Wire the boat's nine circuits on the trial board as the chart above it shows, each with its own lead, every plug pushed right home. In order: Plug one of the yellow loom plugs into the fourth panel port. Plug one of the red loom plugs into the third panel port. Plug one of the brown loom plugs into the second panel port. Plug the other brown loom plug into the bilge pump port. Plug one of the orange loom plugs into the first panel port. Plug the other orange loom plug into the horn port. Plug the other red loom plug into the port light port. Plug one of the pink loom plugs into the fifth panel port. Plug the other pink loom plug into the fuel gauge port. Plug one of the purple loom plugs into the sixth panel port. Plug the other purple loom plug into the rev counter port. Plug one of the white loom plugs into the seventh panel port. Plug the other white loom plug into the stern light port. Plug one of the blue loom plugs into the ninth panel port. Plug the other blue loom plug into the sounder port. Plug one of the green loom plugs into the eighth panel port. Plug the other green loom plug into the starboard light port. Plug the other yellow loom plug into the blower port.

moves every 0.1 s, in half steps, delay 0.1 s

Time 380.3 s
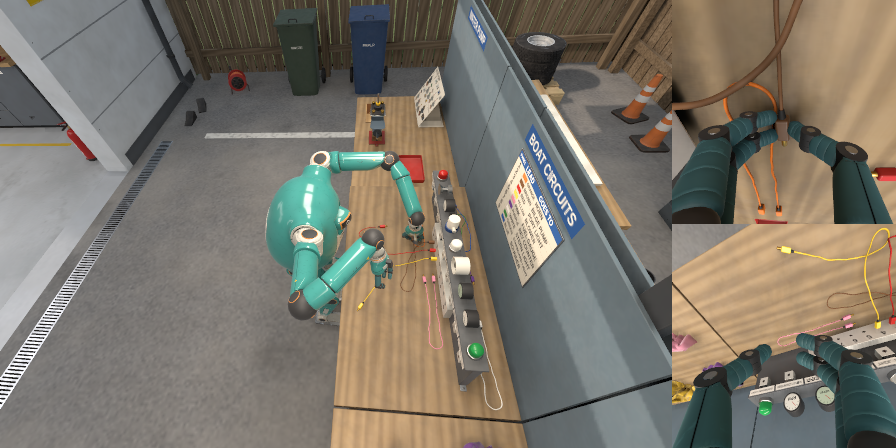C551 R529759387520597490542500591027t500478645i512521646m488521646e460726351 L580844492507598521401505512009t500512642i512485644m488487644e549745536

Lt500480490i500519493m500518493
hold
hold
hold
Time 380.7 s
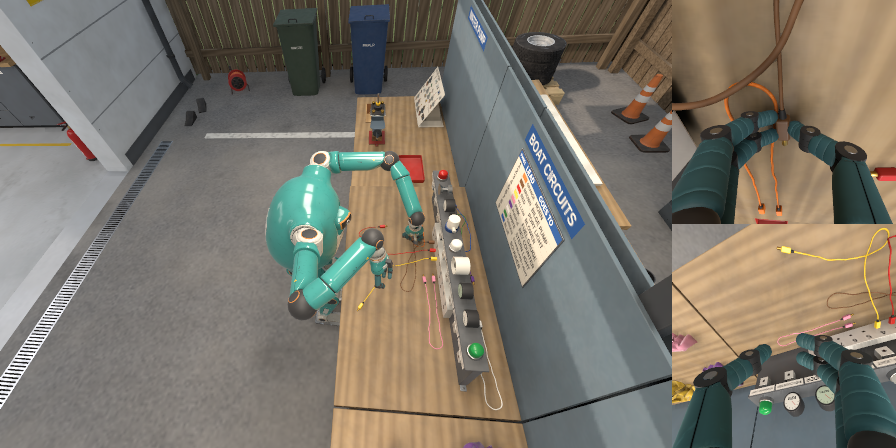C551 R529759387520597490542500591027t500478645i512521646m488521646e460726351 L581844492507598521401505512009t500512642i512485644m488487645e549745536

L496504498
L496500498
L498488499
L500470500
L500444500t500481491i500517494m500517493e494458508
L498430499499500502500t500486494i500513496m500512495e493450510
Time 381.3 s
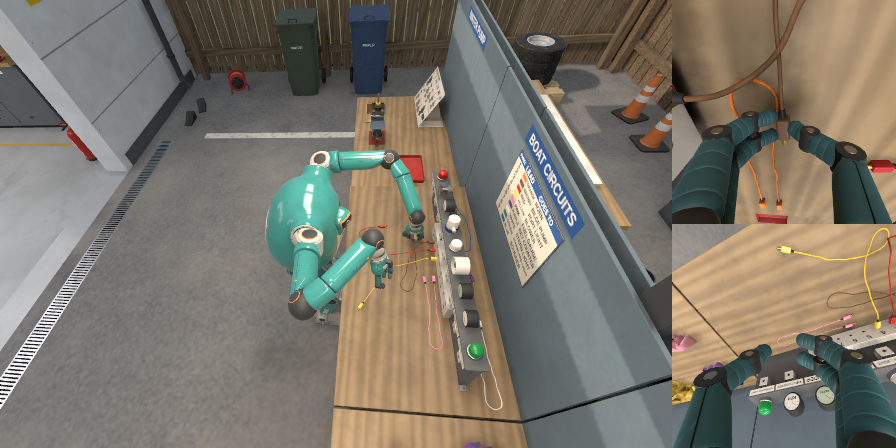C551 R529759387521597490542500591027t500478645i512521646m488521646e460726351 L580838491507598521401504512009t500512642i512485645m488487645e548741537

L500428500e492452512
L500436500
L501458498
hold
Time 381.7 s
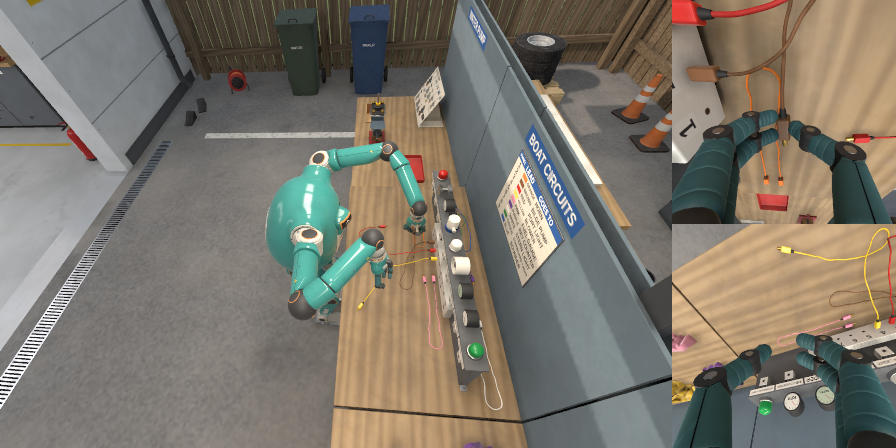C551 R529759387521597490542500591027t500478645i512521646m488521646e460726351 L580824491506598520401504512009t500513643i512485646m488487645e547732540

hold
hold
L500486491500522500500
L501472483498544499500
L501464472497560497500
